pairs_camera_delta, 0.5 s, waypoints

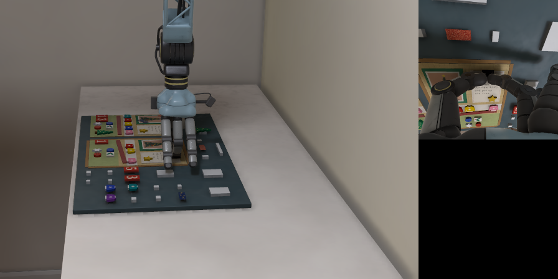R -88 36 1828, -2 96 27, 14 28 -95, 0, tips 0 -15 158, 30 125 157, 0 8 160, -30 121 161. Camera 1542, 3 -94 -34

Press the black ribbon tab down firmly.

position x=-1 y=+8 z=+3 thumb thumb_x=+0 thumb_y=+2 thumb_z=-1 index index_x=+0 index_y=-3 index_z=+3 middle middle_x=+0 middle_y=-2 middle_z=+0 ring ring_x=+0 ring_y=+3 ring_z=-3
